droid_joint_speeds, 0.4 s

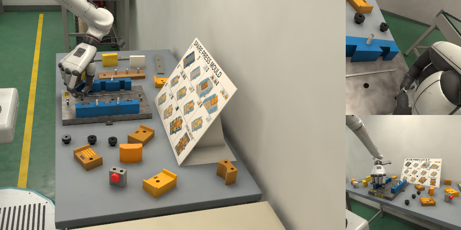R joints -18 17 113 -52 107 125, 427 23 43, -5 -6 -100, -70 -71 8, 0, tips 25 52 154, 26 78 157, 9 64 89, -14 61 80, -31 59 72. Torso joints 468. Base. Camera 409 -1280 750, 24 82 -52, 97 -25 6

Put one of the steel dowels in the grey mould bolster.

[-0.04, 0.01, 0.01, -0.02, 0.01, 0.06, 1.00, 0.000, 0.000, 0.000, 0.000, 0.000, 0.000, 0.000, 0.000, 0.003, 0.001, -0.003, 0.007, 0.000, 0.000, 0.002, 0.000, 0.000, 0.000, 0.000]
